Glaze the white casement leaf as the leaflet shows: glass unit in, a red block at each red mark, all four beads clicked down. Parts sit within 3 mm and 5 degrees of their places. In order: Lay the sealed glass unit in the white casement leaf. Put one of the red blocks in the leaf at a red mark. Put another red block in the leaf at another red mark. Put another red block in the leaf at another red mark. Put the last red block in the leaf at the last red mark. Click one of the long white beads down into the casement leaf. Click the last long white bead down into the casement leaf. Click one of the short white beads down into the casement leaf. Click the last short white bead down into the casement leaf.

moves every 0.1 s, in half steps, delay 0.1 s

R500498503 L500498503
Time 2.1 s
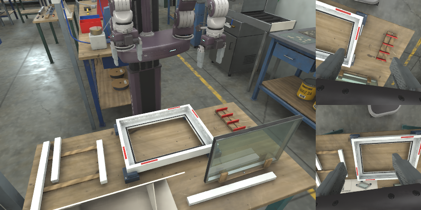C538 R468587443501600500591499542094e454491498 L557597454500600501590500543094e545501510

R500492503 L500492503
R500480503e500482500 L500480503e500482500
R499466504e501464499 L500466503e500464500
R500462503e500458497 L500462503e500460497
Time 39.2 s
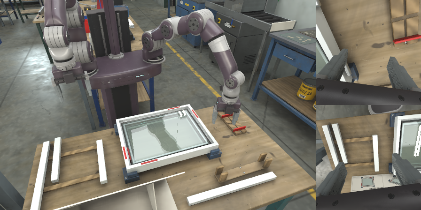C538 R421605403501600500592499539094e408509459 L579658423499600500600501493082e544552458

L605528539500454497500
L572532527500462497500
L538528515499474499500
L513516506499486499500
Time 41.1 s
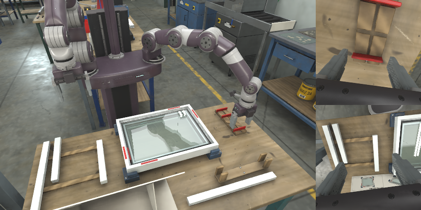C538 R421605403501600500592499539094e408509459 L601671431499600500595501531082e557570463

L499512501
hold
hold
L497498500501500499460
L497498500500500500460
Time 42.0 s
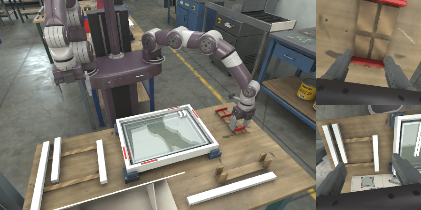C538 R421605403501600500592499539094e408509459 L601674431500600500595500531069e557573462

hold
L499498501500500500500
hold
hold
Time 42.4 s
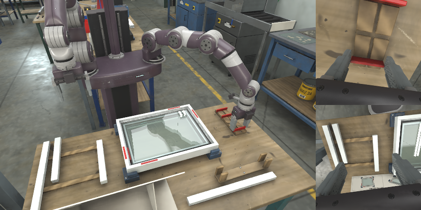C538 R421605403501600500592499539094e408509459 L601674431500600500595500531069e557573463

hold
L496468502
L490440499
L457430491
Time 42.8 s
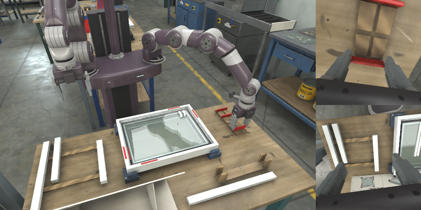C538 R421605403501600500592499539094e408509459 L601670431500600500595500531069e557571463

L420438481500500500500
L394450474497500500500
L379460469
L375466468497500500500
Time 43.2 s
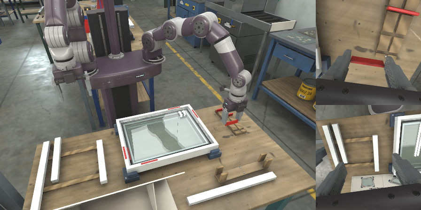C538 R421605403501600500592499539094e408509459 L584659426501600498595499531069e548554461

L374470467494500500500
L371474467493500502500
L371478467492500500500
Re500502500 L372484463483500495500e428458484
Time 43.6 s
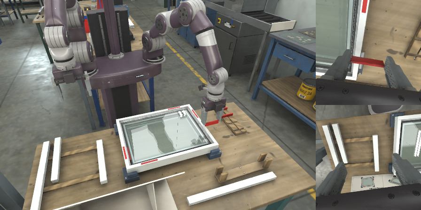C538 R421605403501600500592499539094e408509459 L557653419502600495595499531069e532541457

L372490457474500493500e426466484
L373496455477502495500e424480483
L373500458486502498500e424494477
L373502458e421500474
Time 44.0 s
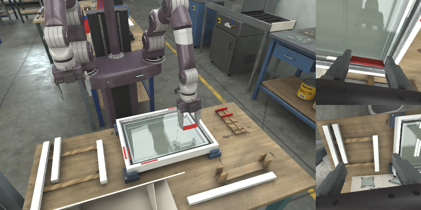C538 R421605403501600500592499539094e408510459 L531651410507598480595499531069e516534454

L370502456494500500500e419506476
L370506456e418512477
L370506456496500502500e421518477
L376510452496502502500
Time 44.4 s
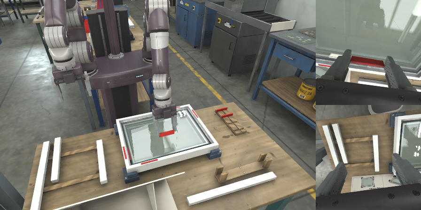C538 R421605403501600500592499539094e408510460 L504652401509597478595499531069e499535449

L390512449496502502500
L424514456
L460512467
L485506481
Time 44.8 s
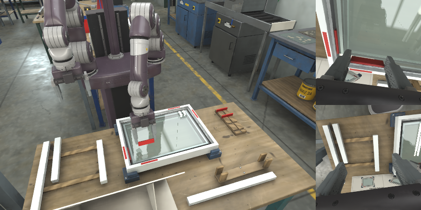C538 R421605403501600500592499539094e408510460 L485655391508597476595499531069e485541444

hold
hold
hold
hold
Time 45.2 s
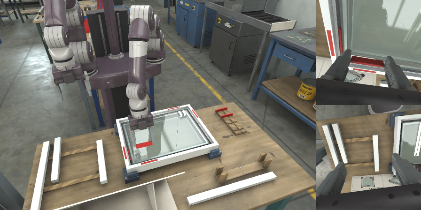C538 R421605403501600500592499539094e408510460 L484655389508597476595500531069e484543443

hold
L503498503
hold
L503500503
hold
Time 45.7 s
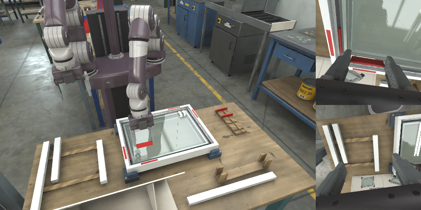C538 R421605403501600500592499539094e408510460 L484655389508597476595500531069e485543443

hold
hold
L510512474496500499500
L520526448491500498500
L522530439491500498500
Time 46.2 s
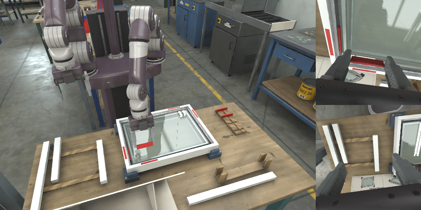C538 R421605403501600500592499539094e408510460 L485657387508596475595500531069e485545442

L520524448491500498500
L513516471
L504510493496500499500
L500504503
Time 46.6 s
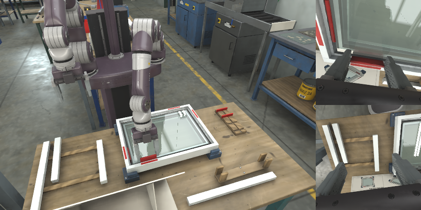C538 R421605403501600500592499539094e408510460 L489663376509595470595500531069e487553437

L499502507
L499502507501500501500
L500502506506500503500
L503500503517500505500
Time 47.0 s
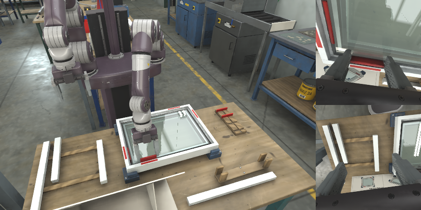C538 R421605403501600500592499539094e408510460 L488663377510595470595500531069e486554437

L503498500530500508500
L500500500533500511500
L499502499529500513500
L500506500522500509500
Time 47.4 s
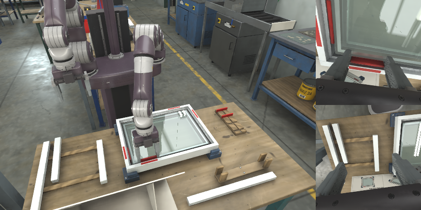C538 R421605403501600500592499539094e408510460 L489664377505599488595499531069e489558434

L501506501514500505500
L501504501
L500500503501500501500
hold
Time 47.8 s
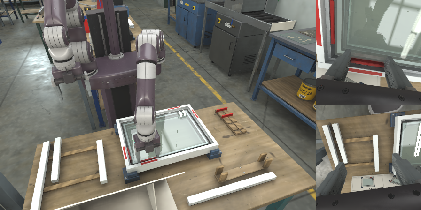C538 R421605403501600500592499539094e408510460 L489665376500600500595500531069e490565431

hold
L501498501500500500510
L501498501500500500504
L502496504
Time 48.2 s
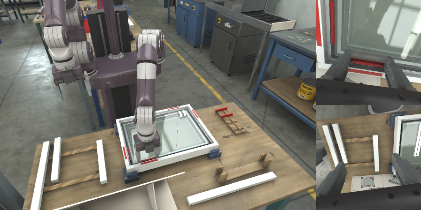C538 R421605403501600500592499539094e408510460 L489665376500600500595500531078e490565431

L500478518
L505462537
L531460561
L562468578500500500509
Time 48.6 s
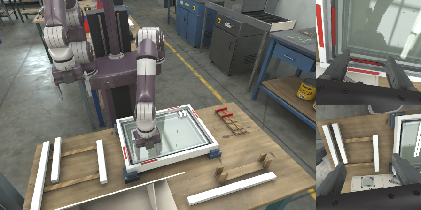C538 R421605403501600500592499539094e408510460 L489661380500600500595500531073e491559433

L584478586
L594484587
L596490587
L596492587
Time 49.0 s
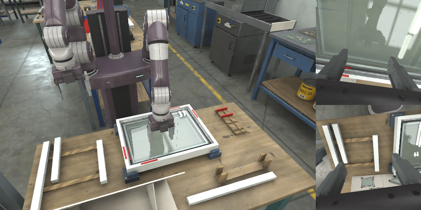C538 R421605403501600500592499539094e408510460 L505656396499600499595501531082e500545441

L598494586503500497500
L599496584
L599498584
L599498584
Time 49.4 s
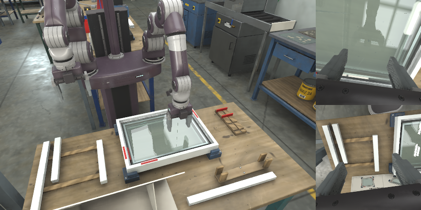C538 R421605403501600500592499539094e408510460 L525655414500600499595501531082e513538449

L599500584
L599504581
L599506581
L600508583
